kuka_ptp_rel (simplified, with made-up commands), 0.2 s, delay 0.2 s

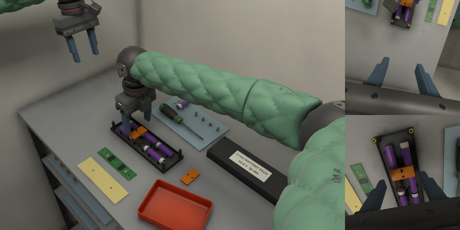R joints 72 27 -90 83 74 -80 4, 853 -60 68, 0 0 -100, 81 -59 0, 67. L joints 76 26 -76 70 87 -91 -84, 945 108 228, -11 -17 -98, -81 59 -1, 52. Torso joints 843. Base. Camera 208 -237 698, 74 8 -67, 14 -99 4

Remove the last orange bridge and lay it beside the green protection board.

R: PTP_REL {A1 -0.44, A2 -0.28, A3 -0.08, A4 -0.63, A5 -0.31, A6 0.42, A7 -0.24}
L: PTP_REL {A1 0.00, A2 0.02, A3 0.00, A4 0.05, A5 0.00, A6 0.00, A7 0.03}
